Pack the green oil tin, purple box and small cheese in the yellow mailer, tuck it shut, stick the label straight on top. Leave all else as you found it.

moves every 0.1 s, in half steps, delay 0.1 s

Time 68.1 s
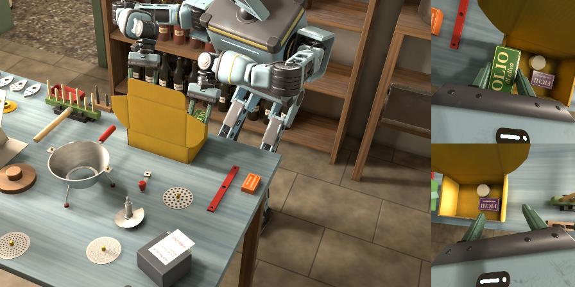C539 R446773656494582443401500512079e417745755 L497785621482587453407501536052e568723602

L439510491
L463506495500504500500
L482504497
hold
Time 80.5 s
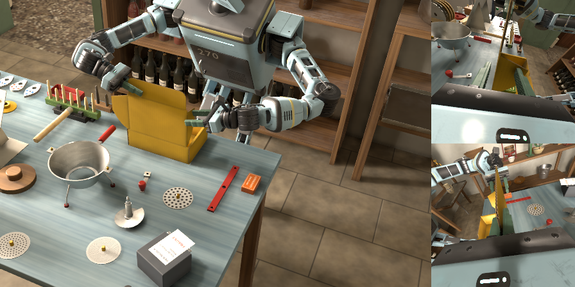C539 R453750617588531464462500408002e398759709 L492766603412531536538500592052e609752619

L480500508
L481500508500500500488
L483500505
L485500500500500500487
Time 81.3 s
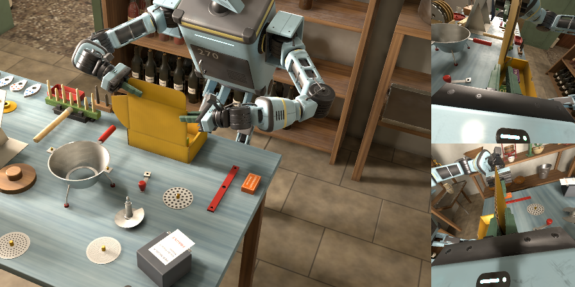C539 R453750617588531463461500408016e398759710 L486766604412531537539500592012e604752617

R499498498 L496500493500500500500
R494496502 L496500495
R483492507
R463486515
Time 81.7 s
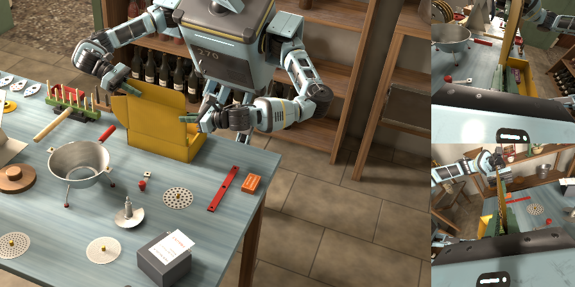C539 R452750617588531463461500408015e398759710 L485766603412531537539500592005e603752617

R443480526
R429480528501500502500
R425490521504500507500
R427512507507500515494
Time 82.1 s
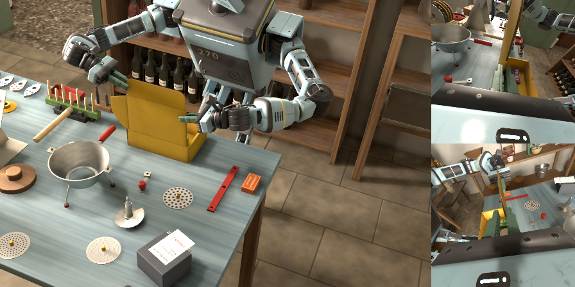C539 R439746622587532463461500408015e395757714 L485766603412531537539500592005e602752617

R435540492511498522500
R450562488513498529491
R467576495514500531500
R482570503513500528500
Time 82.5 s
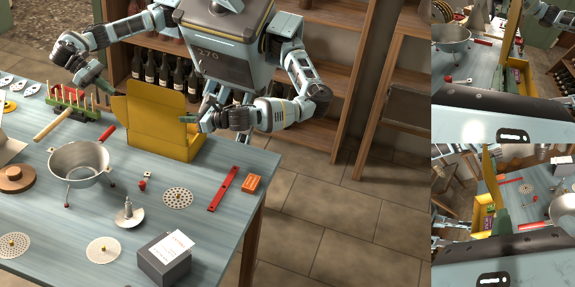C539 R426756620580550467461500408000e395752712 L485766603412531537539500592005e602752617

R491552505508500520500e497494503
R497530503503500511500
hold
hold
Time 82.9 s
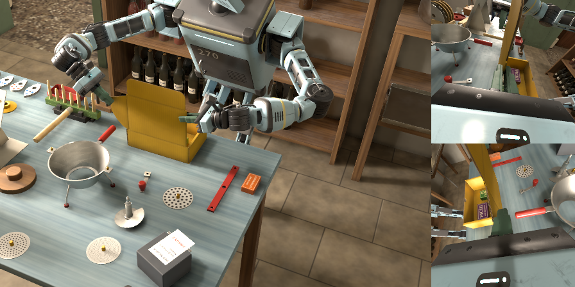C539 R424766621573561469461500408000e395751712 L485766603412531537539500592005e602752617

hold
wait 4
R505500509500498500500
R508502519500494500500
R507502523501496502500
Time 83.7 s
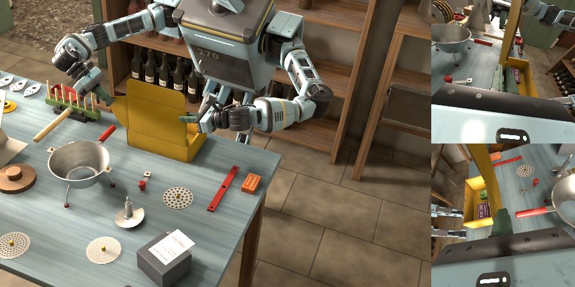C539 R425766622573561470462500408000e395752713 L485766603412531537539500592005e602752617

R507500523499498504500
R510500526497500505500
R517500528495500506500
R523500527495500506500
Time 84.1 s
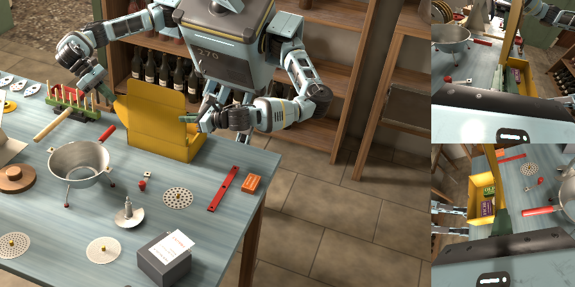C539 R426766626572563471464498407000e392752718 L485766603413531538540500592005e602752617

R528500525497500505500
R534500521497500505500
R537500518495500506500
R541500511495500506500
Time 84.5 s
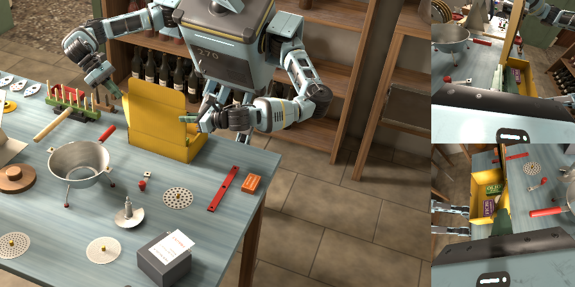C539 R432766632569565468463493407000e390753724 L485766603413531538540500591006e602752617

R541500504497500505500
R541500498497500505500
R538500495495500506500
R531498493495500506500
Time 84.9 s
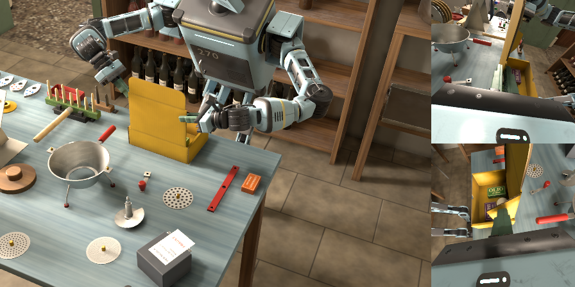C539 R440766634565567465462489408000e389753725 L485766603413531538540500591006e602752617

R525500492497500505500 L499500502498496501500
R520504502497500505500 L503500511490498503500
R517510516495500506500 L506502521480498508500
R515518529492500509500 L512504534469498514500
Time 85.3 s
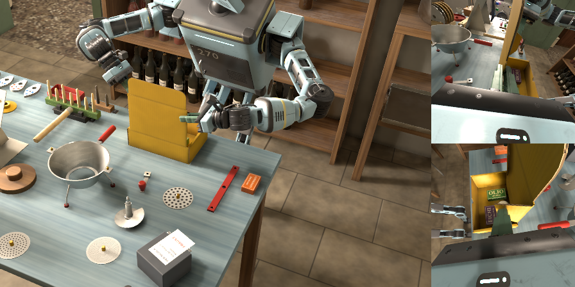C539 R445766633563569463463485408000e390753724 L486766603412531537539501592006e604752617

R515526537493500511500 L515508542461498516500
R516532539493502512500e489496539 L516514545459498517500
R515536535491502513500 L515518543459498517500
R512538532491502513500 L515524542457498517500
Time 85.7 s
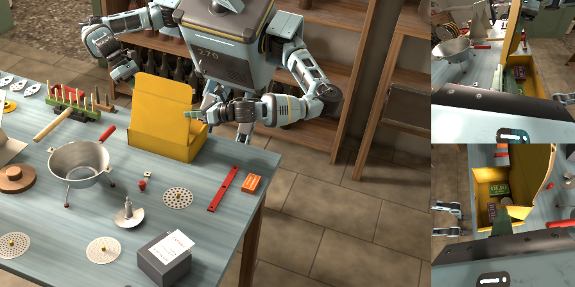C539 R449771641556571458463476410000e387753732 L489768612409530528537531588006e613754621

R511540528493502511500 L514528540457498517500e537510520
R509544524493502511500 L513532538459500517500e533512519
R509544522493500512500 L512534534461500516500
R507538517495500510500 L511532528467500514500
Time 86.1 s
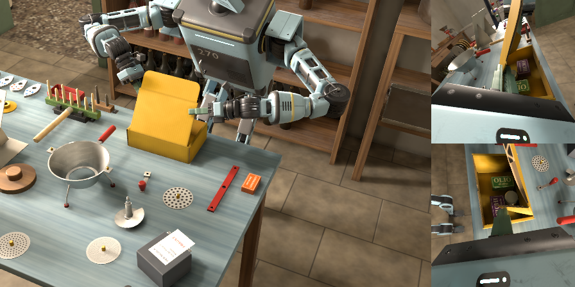C539 R451780647549573452464467413000e386754739 L493773620405525519531561573005e620756625

R503528510496502507500 L506526519476500509500
R494514508499500502500 L503516510487500506500
R483502507
R469484507
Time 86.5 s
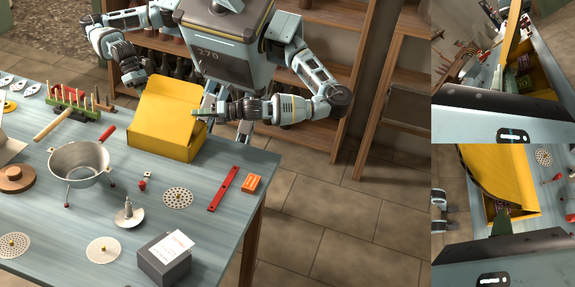C539 R451786650545574450466462414000e386756742 L494777625403521514525577559005e624760628

R462466507
R471438500497500503500
R485416492494502508500
R505406488494502508500
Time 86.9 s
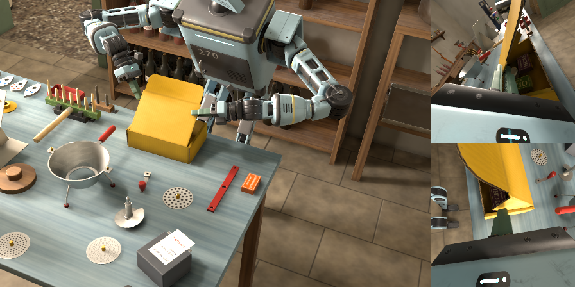C539 R445779651544574449466461414000e385752746 L494777625403521514525577559005e624760628

R525410486e501466456 L500504500
R551430482e507466439
R573452478
R591472475
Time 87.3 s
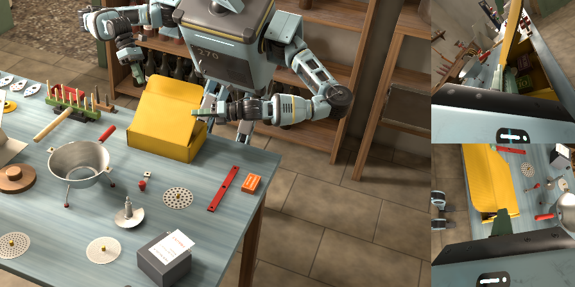C539 R450760649541574447467458416000e385745737 L494777625403521514525577559005e624760628

R601484474
R603488475
R603488475
R599488474e550474410
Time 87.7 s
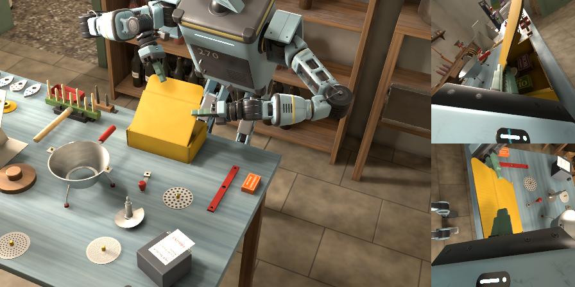C539 R471755644541574447467458415000e392742717 L494777625403521514525577559005e624760628

R591488477
R568490482
R543494489
R519498494
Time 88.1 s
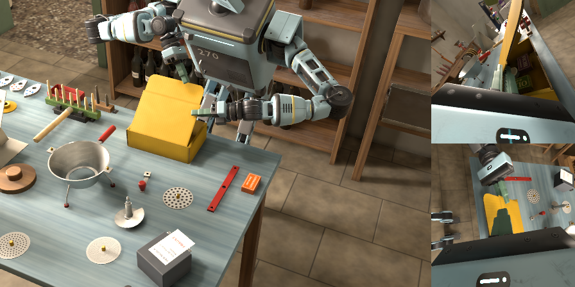C539 R490753639541574447467458415000e402737700 L494777625403521514525577559005e624760628

hold
hold
hold
hold
R501516510
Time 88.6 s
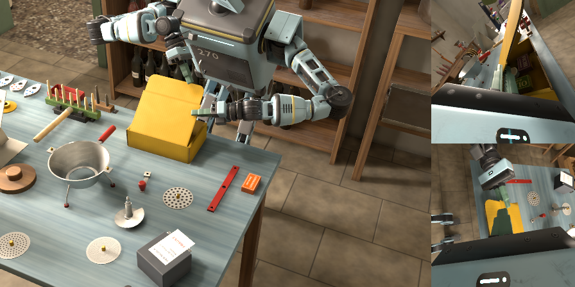C539 R493753639541574447467458416000e404737698 L494777625403521514525577559005e624761628

R503532518500498500500
R506532519
R508526519
R508526519
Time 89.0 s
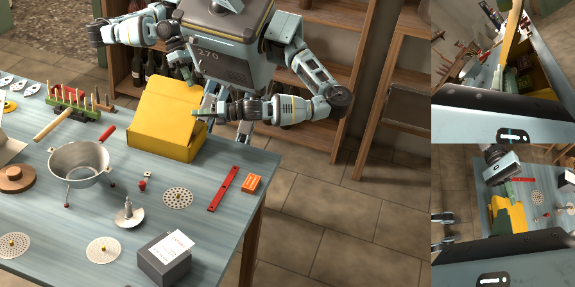C539 R494758642542574447468458415000e403740700 L494777625403521514525577559005e624761628

R507532517
R507540517 L500502500500498500500
R505546515 L500502500498498501500
R503552510e496524507 L500502500497498503500
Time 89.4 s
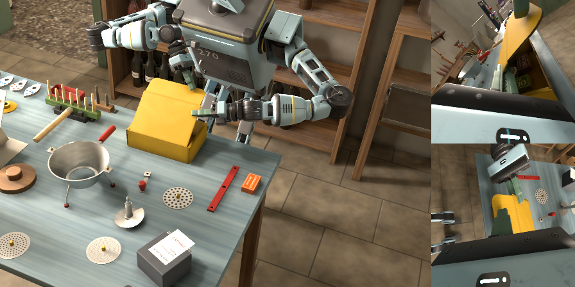C539 R495765646542573447468457416000e402744700 L494778626403521514525578558005e624761628

R501554504 L500502500
R499550498 L500502500499500502500
R496548493 L501502502499500502500
R495542491 L501502502499500502500
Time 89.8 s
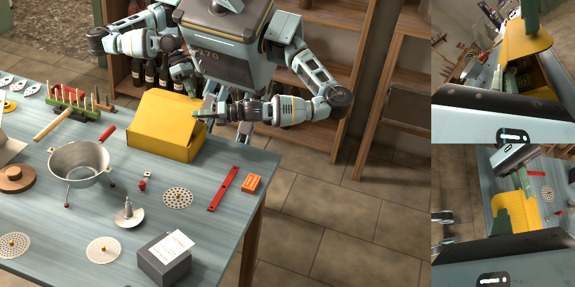C539 R495775646542573447468457416000e401750702 L495779626403520513524580555005e624761629

R495536489 L501500502499500502500
R493532485 L501500502499500502500
R491530484 L499500502499498502500
R491528484 L499502502497498503500
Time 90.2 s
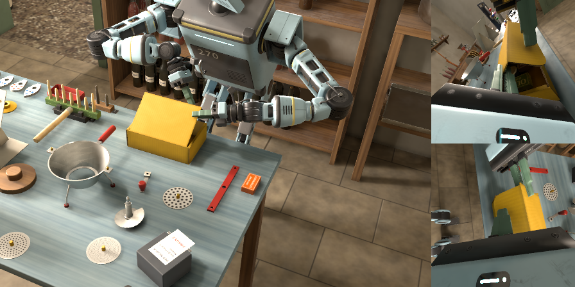C539 R494781644542573447468457416000e401754703 L495780626403520513524582552005e625762629

R490526482 L501502504497500503500
R490522480 L501502504497500503500
R492520480 L502504506497500503500
R493520485 L502508508493500504500
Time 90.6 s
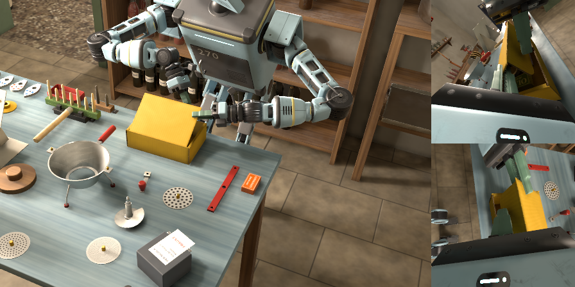C539 R493785640543573447468458415000e401757704 L495781627402519511522584549005e625763630

R495520491 L503512510491502505500
R496520495501502502500 L503514511489502505500
R497522497 L503516511487500506500
R498520501 L503516511489500505500
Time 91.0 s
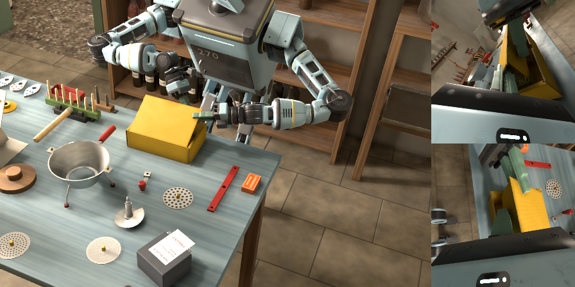C539 R493788639542574447468458415000e402759704 L495783628402516510518589542005e626767631

R501518502 L503514510490502503500
R501516504 L503512510492502502500
R502514506e499500502 L502512508492502502500
R500506506 L502510508494502502500
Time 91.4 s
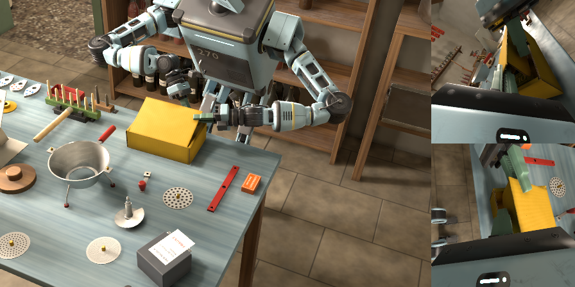C539 R493792641542574447468458415000e402761704 L496786629401514508516593534005e626770634

R498496509 L502508506
R498488515 L502508506498502501500
R498478520502502499500 L502508506
R492462521509510495500
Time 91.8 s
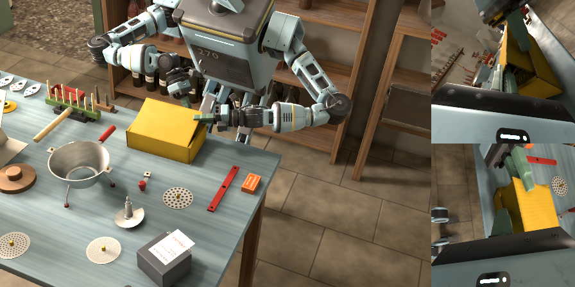C539 R493791644542574448467458415000e401760705 L496787630401513508514594531005e627773635

R485448521518516490500
R480444517523520487500
R475448506524524484500
R468468485524522484500
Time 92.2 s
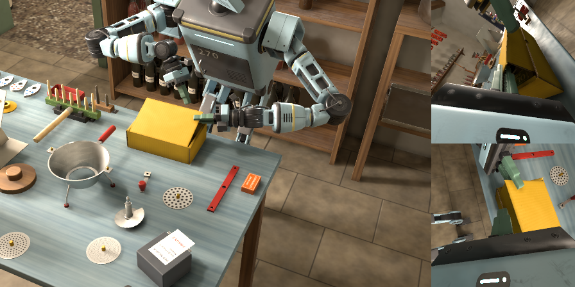C539 R490780648541578453454473415000e399755706 L496787630401513508514594531005e627773635

R460488466521518487500
R458500456517516488500
R459506454516516491500e498498501
R464512457514514492500e501498498
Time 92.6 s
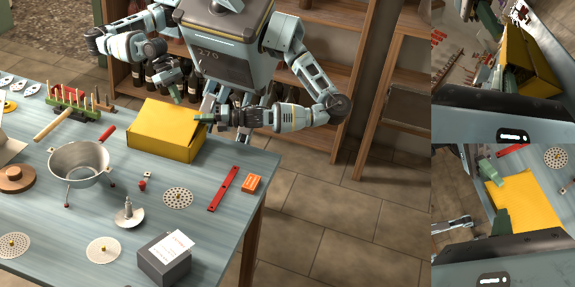C539 R481778641543581459440491420000e398753708 L496787630401513508514594531005e627773635

R471514465512510492500
R483520484507506496500
R496524499
R502522506500502500500
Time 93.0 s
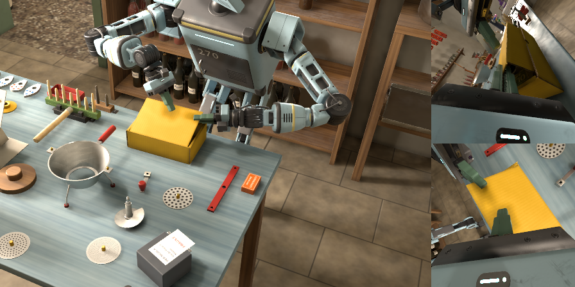C539 R476781635544582463435500424000e398753707 L496787630401513508514594531005e627773635

R501514504
R501508502
R501506502
hold
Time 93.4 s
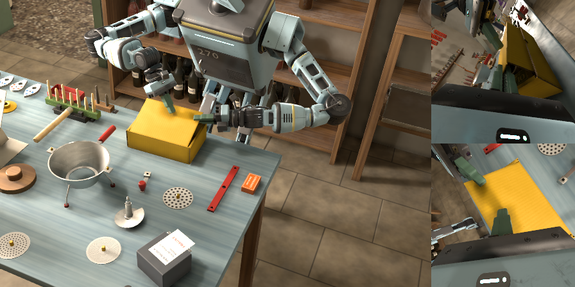C539 R477783635544582462435500424000e398755708 L496787630401513508515594530005e627774635

hold
L501504502502500499510
L501506502502500499514
L499506504499502496500
L497504503497506490506
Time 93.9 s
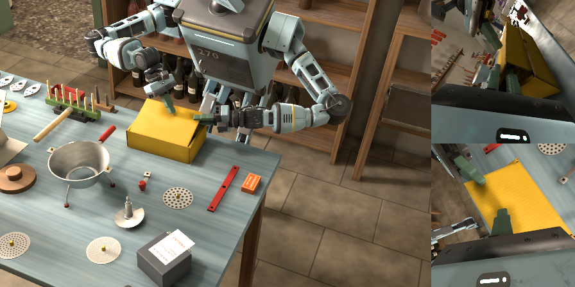C539 R477784635544582462435500424000e398755708 L496788630401513508515594531020e627774636

L499504502495508483500
L501506502491508478504e488426462
L506502498490510474500
L513500494490510474500
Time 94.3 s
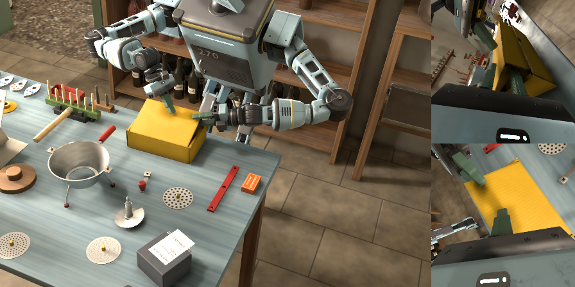C539 R477784635544582462435500424000e398755708 L496789631404525512527593525030e625763630

L520498490491508478500
L526498488495506483500
L533496486497504490500e522480510
L542490481
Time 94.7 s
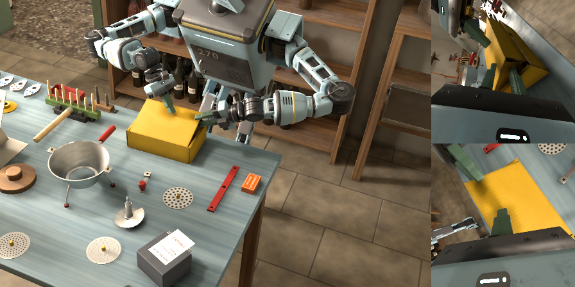C539 R477784635544582462435500424000e398755708 L500789629410540516543588518030e626756628

R501506502 L555482473
R501514504 L558476470
R502520506 L537482478
R502524508 L512494492
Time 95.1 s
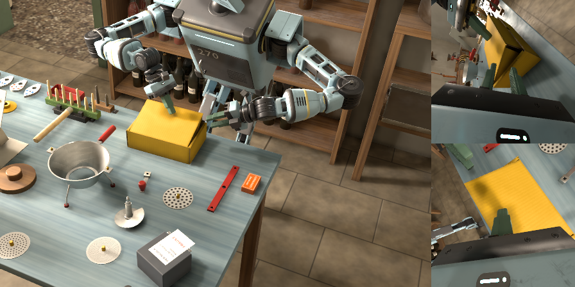C539 R477785636544582462435500424000e398756709 L512785624411543517545587517030e635752634

R502528508
R502528506
R501526504
R504524505
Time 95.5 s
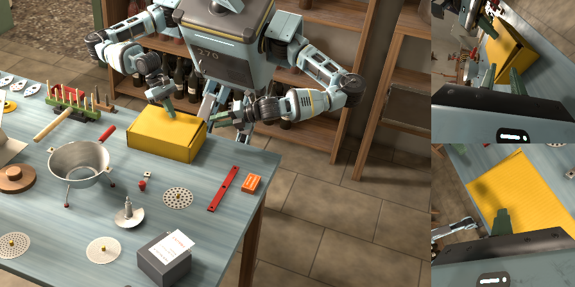C539 R477790637544582462434500424000e398759710 L513785623411543517545587517030e636752635

R513522517
R523518527
R518514520
R509516510
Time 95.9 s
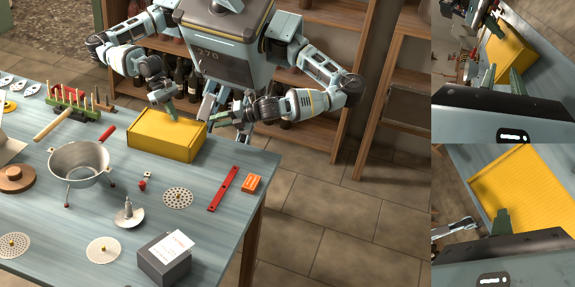C539 R480794640544581462434500424000e398761711 L513785623411543517545587517030e636752635

hold
hold
hold
R501508502 L506488498499500498500
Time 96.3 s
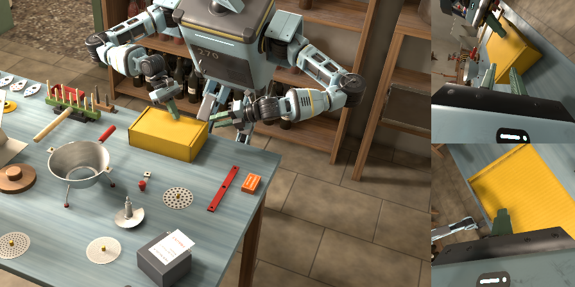C539 R480794641544581461434499424000e398762711 L513785623411543517545588517030e636752635

R501498502 L511476495
R498480499 L521468481498496501500
R489460491500496500500e498472492 L531464464499490502500
R474446476499494498500e491466498 L538472440499482502500
